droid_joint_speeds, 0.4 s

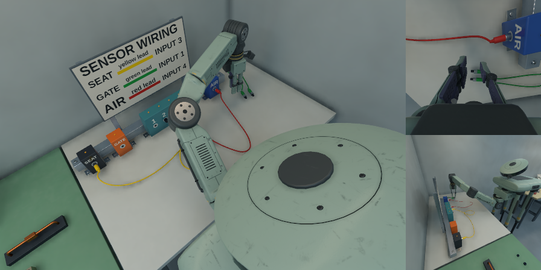R joints 3 118 88 68 65 101 30, 668 -381 102, 0 0 -100, 97 -24 0, 28. Torso joints 555. Base. Camera 113 155 771, 52 -32 -79, -62 -78 -9

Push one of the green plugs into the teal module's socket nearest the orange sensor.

[0.17, 0.01, 0.08, -0.05, -0.02, -0.03, -1.97, 0.76, 0.000, 0.000, 0.000, 0.000]
